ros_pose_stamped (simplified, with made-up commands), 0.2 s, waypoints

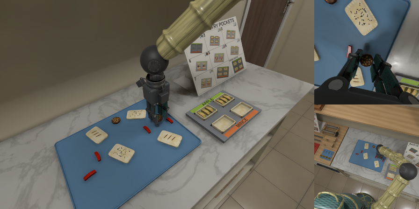R 722 -71 54, 1 1 -100, 3 -100 -1, 34. Base. Camera 333 174 499, 64 -41 -65, -57 -82 -6
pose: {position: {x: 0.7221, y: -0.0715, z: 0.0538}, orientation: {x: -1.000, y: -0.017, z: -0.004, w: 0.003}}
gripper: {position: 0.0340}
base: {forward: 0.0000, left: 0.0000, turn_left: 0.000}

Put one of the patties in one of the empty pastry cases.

pose: {position: {x: 0.7044, y: -0.1056, z: 0.0706}, orientation: {x: -1.000, y: -0.017, z: -0.004, w: 0.003}}
gripper: {position: 0.0306}
base: {forward: 0.0000, left: 0.0000, turn_left: 0.001}
